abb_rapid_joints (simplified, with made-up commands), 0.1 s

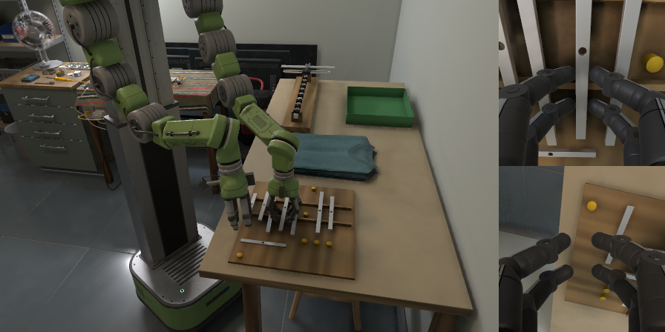R joints -5 13 29 65 138 120 9, 608 -155 149, 18 0 -98, -69 71 -13, 19, tips 18 -18 147, 18 17 147, -18 18 146, -18 -17 147. L joints -17 36 -1 50 148 102 18, 582 42 29, 0 0 -100, 84 54 0, 12, tips 19 14 146, 18 -14 147, -18 -14 147, -18 14 147. Torso joints 814. Base. Camera 1196 -674 827, -61 58 -54, 71 71 -4
T_ROB_R: MoveAbsJ [-5.1,13.4,29.3,65.4,138.0,120.2,9.0], v10, fine, tool0;
T_ROB_R: g_MoveTo 19.2;
T_ROB_R: Set_thumb [18.4,-17.8,146.7];
T_ROB_R: Set_index [18.4,17.3,146.7];
T_ROB_R: Set_middle [-18.4,17.8,146.4];
T_ROB_R: Set_ring [-18.4,-17.4,146.6];
T_ROB_L: MoveAbsJ [-17.3,35.6,-1.1,50.5,148.1,102.3,17.9], v10, fine, tool0;
T_ROB_L: g_MoveTo 12.1;
T_ROB_L: Set_thumb [18.8,14.2,146.3];
T_ROB_L: Set_index [18.4,-13.9,146.9];
T_ROB_L: Set_middle [-18.4,-14.0,146.8];
T_ROB_L: Set_ring [-18.4,13.8,146.8];
Set_torso [813.8];
Set_base [0.0,0.0,0.0];

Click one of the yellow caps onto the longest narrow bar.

T_ROB_R: MoveAbsJ [-4.3,15.2,23.3,65.2,142.4,113.6,29.3], v300, fine, tool0;
T_ROB_R: g_MoveTo 22.7;
T_ROB_R: Set_thumb [18.4,-19.0,146.7];
T_ROB_R: Set_index [18.4,19.1,146.7];
T_ROB_R: Set_middle [-18.4,19.8,146.4];
T_ROB_R: Set_ring [-18.4,-19.1,146.6];
T_ROB_L: MoveAbsJ [-17.3,35.7,-1.1,50.4,148.1,102.3,17.9], v10, fine, tool0;
T_ROB_L: g_MoveTo 0.0;
T_ROB_L: Set_thumb [18.9,10.2,146.3];
T_ROB_L: Set_index [18.4,-7.9,146.9];
T_ROB_L: Set_middle [-18.4,-8.1,146.8];
T_ROB_L: Set_ring [-18.4,7.8,146.8];
Set_base [0.0,0.2,0.0];
